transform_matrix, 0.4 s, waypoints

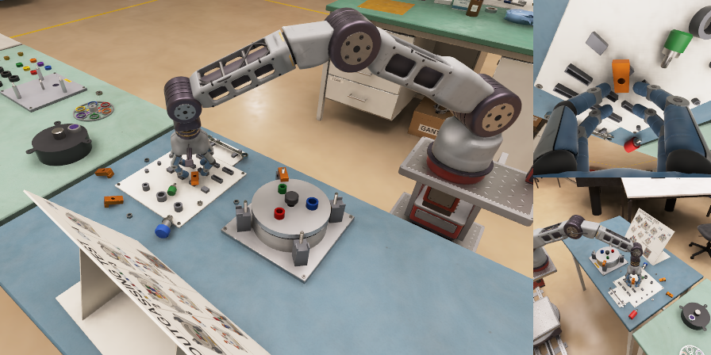R 758 -574 34, -19 -19 -96, 72 -70 0, 30, tips 18 -23 146, 18 23 147, -18 23 146, -18 -23 147. Base. Camera 1280 47 665, -62 -45 -64, -60 80 2
matrix: 0.673 0.715 -0.190 0.758 0.689 -0.699 -0.191 -0.574 -0.269 -0.003 -0.963 0.034; gripper: 0.030; thumb: 0.018 -0.023 0.146; index: 0.018 0.023 0.147; middle: -0.018 0.023 0.146; ring: -0.018 -0.023 0.147
base: 0.000 0.000 0.000

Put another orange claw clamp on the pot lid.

matrix: 0.673 0.715 -0.191 0.758 0.689 -0.699 -0.190 -0.573 -0.269 -0.003 -0.963 0.034; gripper: 0.018; thumb: 0.018 -0.017 0.146; index: 0.018 0.016 0.147; middle: -0.018 0.017 0.146; ring: -0.018 -0.014 0.147
